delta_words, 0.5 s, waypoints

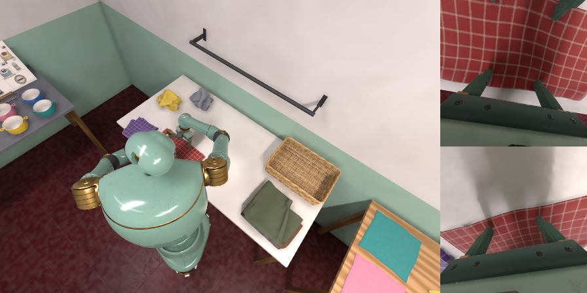R -175 1264 786, -11 99 -13, 77 1 -64, 90. L -251 1267 681, 10 99 12, 77 0 -64, 90. Base. Camera 1288, 5 86 51, 100 -6 0

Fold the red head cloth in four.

R down 7 tipaway 0 L right 1 down 6 away 2 tipaway 0 B500500500
